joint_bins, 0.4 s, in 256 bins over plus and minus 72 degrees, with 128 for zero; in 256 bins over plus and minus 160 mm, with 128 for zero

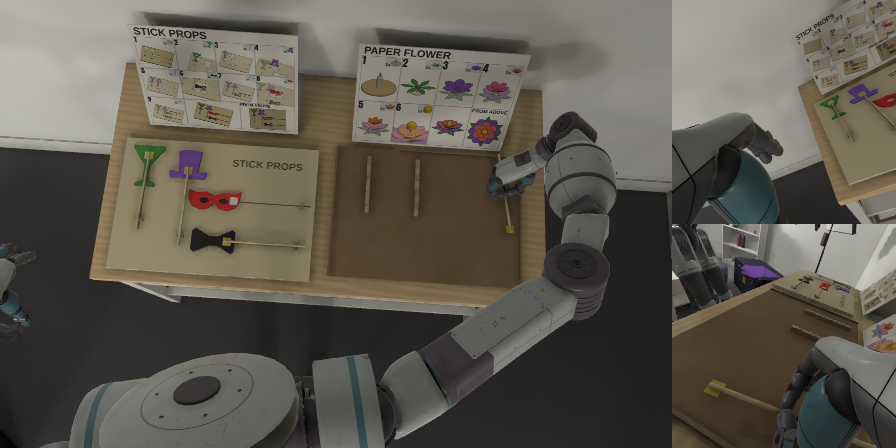R joints 101 70 -110 53 137 -89 -108, 540 -697 36, -28 1 -96, 8 100 -1, 0, tips 24 47 133, 27 68 135, 8 55 86. L joints 67 123 -59 144 69 -35 44, 403 465 271, 0 0 -100, -100 0 0, 119, tips 21 14 152, 30 -130 154, 6 -130 154. Torso joints 482. Base. Camera 162 -167 1504, 23 -4 -97, -13 -99 1

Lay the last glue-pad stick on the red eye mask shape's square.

131 131 129 135 126 129 134 0 128 128 128 128 128 128 128 128 128 128 128 128 128 128 128 128 255 128 128 128 128 128 128 128 128 128 128 128 128 128
